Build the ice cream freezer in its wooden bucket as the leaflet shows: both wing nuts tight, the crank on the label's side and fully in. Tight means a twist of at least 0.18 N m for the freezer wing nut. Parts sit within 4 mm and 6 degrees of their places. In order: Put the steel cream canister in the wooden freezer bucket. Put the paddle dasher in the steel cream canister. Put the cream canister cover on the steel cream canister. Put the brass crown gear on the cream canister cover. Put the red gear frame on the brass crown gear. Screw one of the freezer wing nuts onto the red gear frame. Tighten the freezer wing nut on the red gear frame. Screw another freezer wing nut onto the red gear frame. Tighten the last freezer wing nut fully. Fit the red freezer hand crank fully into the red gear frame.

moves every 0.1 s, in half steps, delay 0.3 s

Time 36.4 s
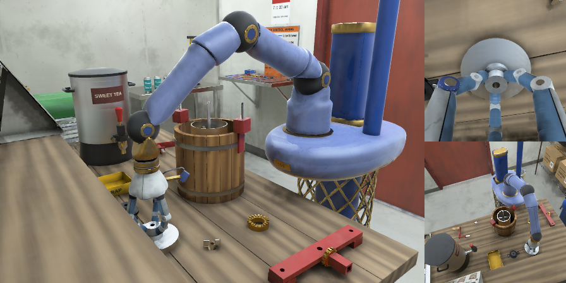C518 R463613426500600500487500401027t500479646i520512646m481511646e520500459

R508406518481504530500t500519491i477486487m522488487
R509400524481504530500t500520490i476486486m523487486
R509396528481506528500
R511394532485506522500
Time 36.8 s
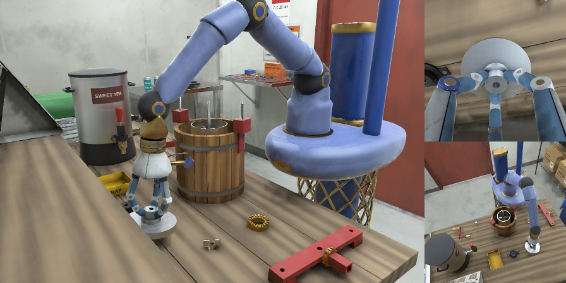C518 R464599427485598489487487402027t500480646i520511646m482511646e529482466

R511394536490506516500
R513396540494508510500
R515398542496510504500
R519400542500508500500
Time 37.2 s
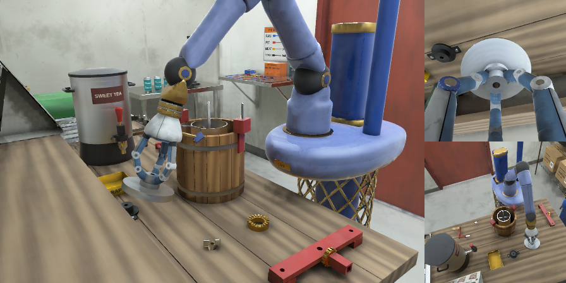C518 R465577433467592478487473405027t500480646i520511646m482511646e543466478

R523400543500508498500
R525400543498510500500
R525402543496510504500t500519491m522486487
R521410539494510508500
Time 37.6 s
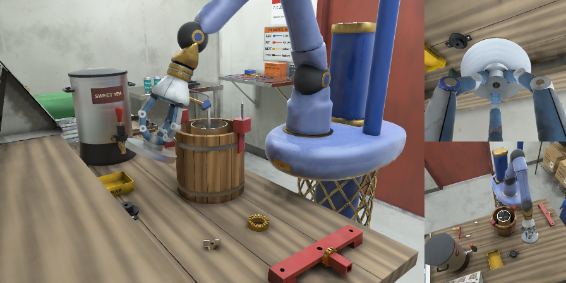C518 R469556441462590478482469406027t500480646i520511646m482511646e557457489

R517424532492508510500
R511446524492506510500
R508466516496504508500
R504484506498502504500
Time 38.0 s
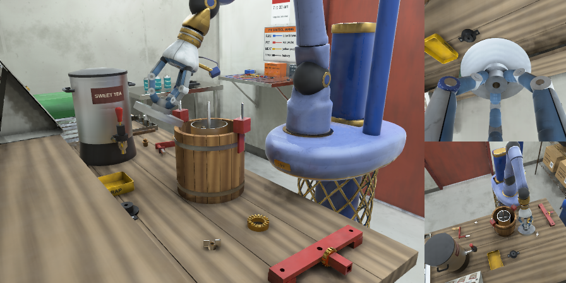C518 R474537450457587477477464409027t500480646i520511646m482511646e570453501

hold
hold
hold
hold
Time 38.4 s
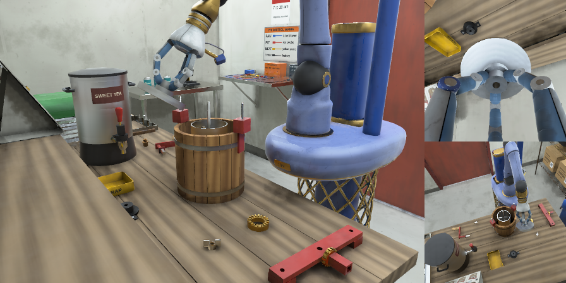C518 R475531452452584475477460411027t500480646i520511646m482511646e574452504

B493497500
B481493500
R502496506 B468488500
B459484500
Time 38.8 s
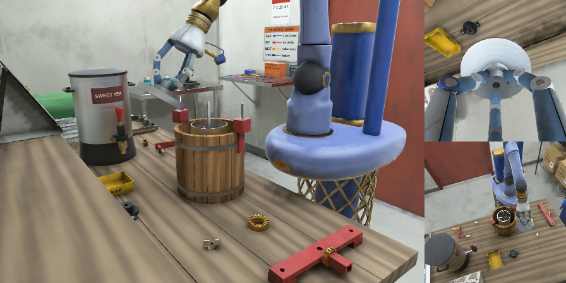C518 R475531453452584475477461411027t500480646i520511646m482511646e574452505

B454481500
B454481499
R502498500500500502500 B458483499
R500498498 B466486500
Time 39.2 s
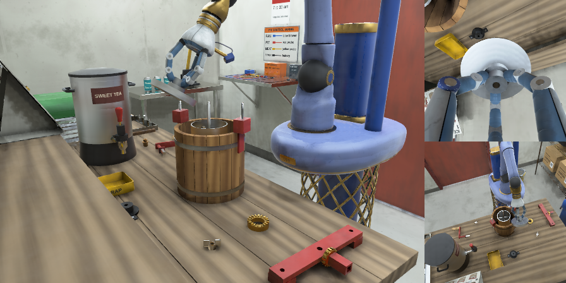C518 R483531468452584475477460411027t500480646i520511646m482511646e582452519

B477491500
hold
hold
hold
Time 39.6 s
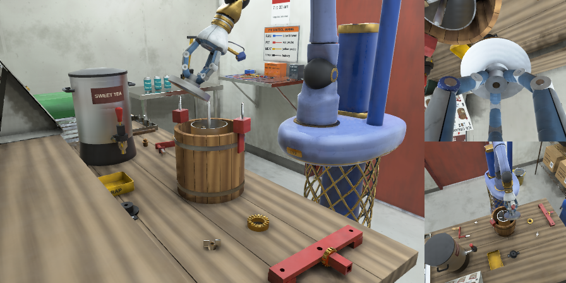C518 R491530482451584475477460411027t500480646i520511646m482511646e590452533

hold
hold
hold
hold
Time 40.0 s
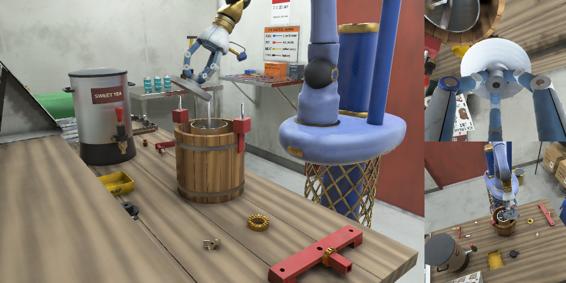C518 R491531482452584475477460411027t500480646i520511646m482511646e590452533

hold
R506494508500500498500
R512490518502502496500
R523484537502504498500
R533484551502504502500
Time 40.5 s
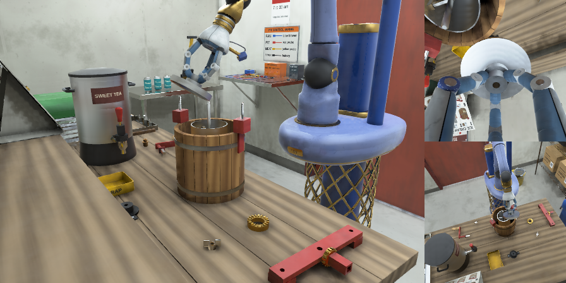C518 R491531482452584475477460411027t500480646i520511646m482511646e590452533

R535494561504504502500
R527508561508504496500
R513518544510504484500
R503520528513502472500
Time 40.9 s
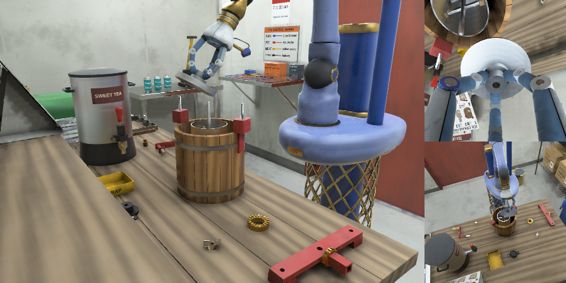C518 R496528490451584477475461411027t500480646i520511646m482511646e598452540

R496518514515502466500
R494516506515500466500
R496512502513500466500
R496510500513500466500
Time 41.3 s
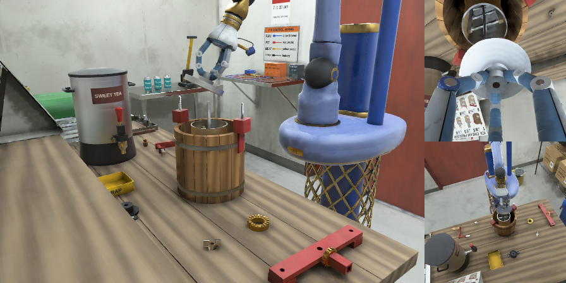C518 R499532499465593486468474409027t500480646i520511646m482511646e594452537

R496510500513500464500t501519490i477486486m521486487
R496512498513500466500
R496514500509500478500
R498516500504500490500
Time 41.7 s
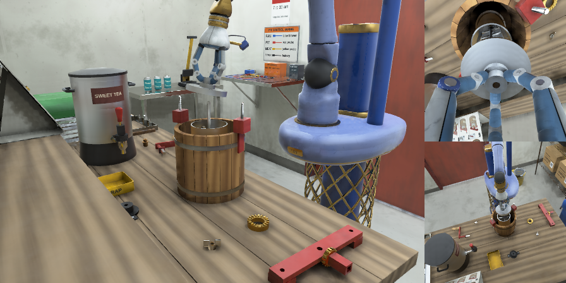C518 R499535500486599494464489407027t500480646i520511646m482511646e581454527

Rt501519490i476485485m522486486
hold
hold
hold
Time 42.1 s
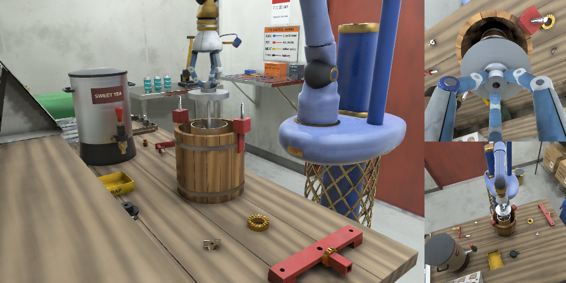C518 R499538500500600499463499407027t500480646i520511646m482511646e575456523

hold
R500500502
hold
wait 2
R500506502
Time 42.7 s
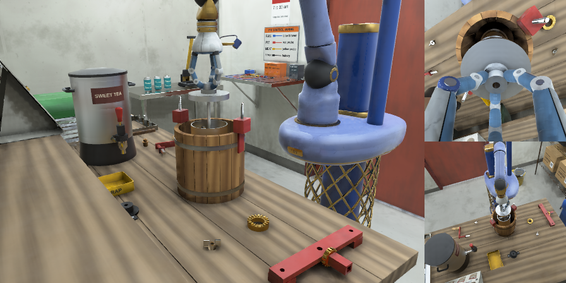C518 R499538500500600499463499407027t500480646i520511646m482511646e575456523

R498514504500500498500
R498518504
R498518502
R502522500
R502528500
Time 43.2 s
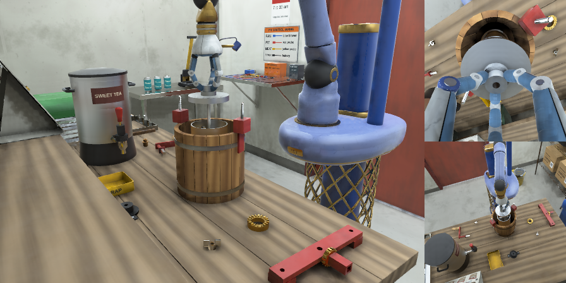C518 R498541500501600499463500407027t500480646i520511646m482511646e574456523

R500538498
R500546498
R500554500
R500554502
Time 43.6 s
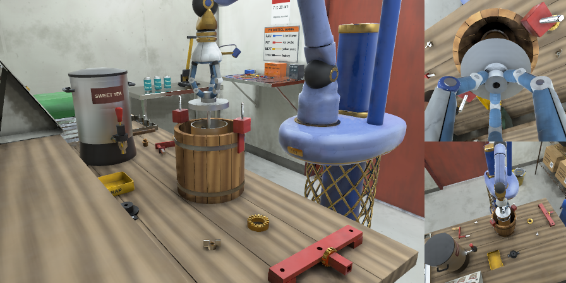C518 R499547500501600499463500407027t500480646i520511646m482511646e572457521

R500544500
R502530500
R502520500
R500516502
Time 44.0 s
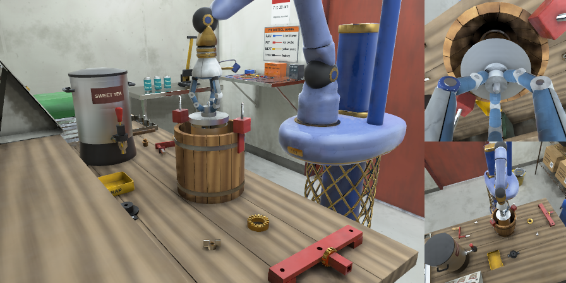C518 R498558500501600500463500407027t500480646i520511646m482511646e568458519

R500510500
R500502500
Rt501520490i476484485m522485486
Rt501521490i475484485m523485486
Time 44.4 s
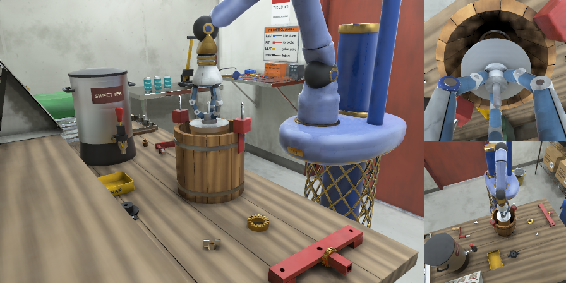C518 R499562500501600499463500407026t500480646i520511646m482510646e567459518

Rt501516493i481488490m518488490
Rt500505498i493496497m506496497
Rt500499500i500501500m500501500
Rt500499500i501501500m499501500
Rt500498500i501501500m499501500
Rt500498500i502501500m498501500
Rt500494500i505502500m495502500
Rt500489500i510505500m490505500
Rt500484500i513508500m487508500
Rt500482500i515509500m485509500
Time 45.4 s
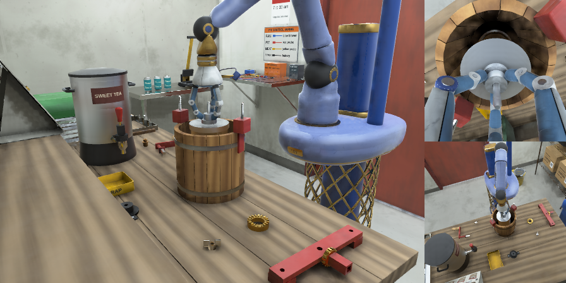C518 R499562500501600499463500407035t500475647i523513646m478513646e567459518

Rt500482500i516510500m484509500
Rt500483500i516510500m484509500
Rt500483500i516510500m483510500
Rt500484500i514508500m485509500
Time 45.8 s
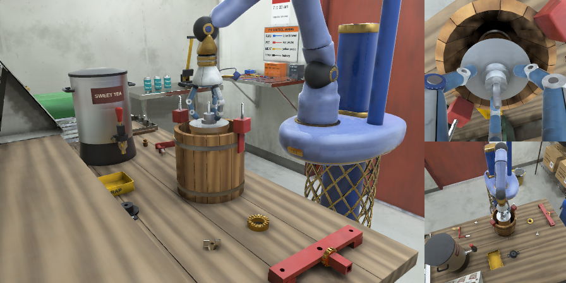C518 R499562500501600499463500407074t500454647i540523647m462522647e567459518

Ri508505500
hold
hold
hold
